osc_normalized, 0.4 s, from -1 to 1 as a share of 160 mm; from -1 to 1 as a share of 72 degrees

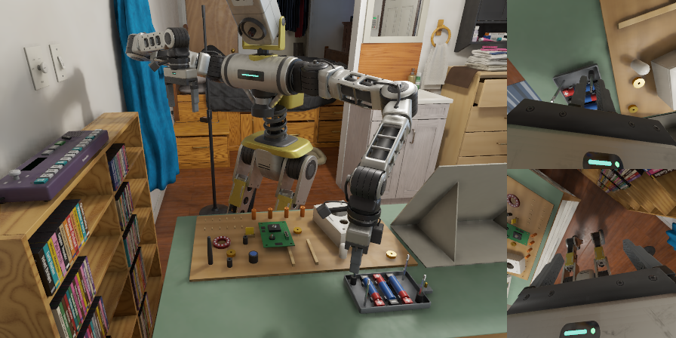R 320 -118 327, 0 0 -100, 0 -100 0, 110. L 393 546 62, 0 0 -100, -97 -25 0, 19. Base. Camera 1013 748 569, -71 -58 -40, -63 78 0

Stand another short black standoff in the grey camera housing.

[0.000, 0.000, 0.000, 0.000, 0.000, 0.000, -1.00, 0.160, -0.302, 0.317, 0.002, 0.003, -0.057, 0.61, 0.000, 0.000, 0.000]
